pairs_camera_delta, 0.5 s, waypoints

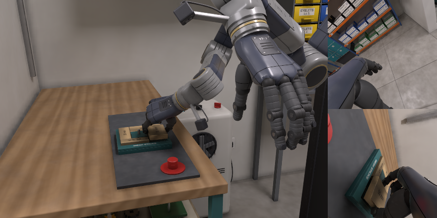R -22 64 949, -13 54 83, -98 5 -18, 30, tips 17 17 124, 17 79 126, 7 45 62, -10 42 56, -22 42 51. L 146 26 471, 4 94 33, -33 -30 90, 96, tips 15 12 123, 21 -106 124, 4 -106 125, -13 -107 122, -28 -104 102. Base. Camera 421, -4 -94 -33

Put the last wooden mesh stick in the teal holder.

R: position x=-2 y=+4 z=+3 rotation rx=+0.7 ry=-0.1 rz=+0.5 grip=-15 thumb thumb_x=+3 thumb_y=+42 thumb_z=-15 index index_x=+3 index_y=-43 index_z=-16 middle middle_x=+0 middle_y=+0 middle_z=+0 ring ring_x=+0 ring_y=+0 ring_z=+0 little little_x=+0 little_y=+0 little_z=+0 | L: position x=+0 y=+0 z=+0 rotation rx=-0.1 ry=+0.0 rz=+0.0 | base forward=+1 left=+1 turn_left=+0.0
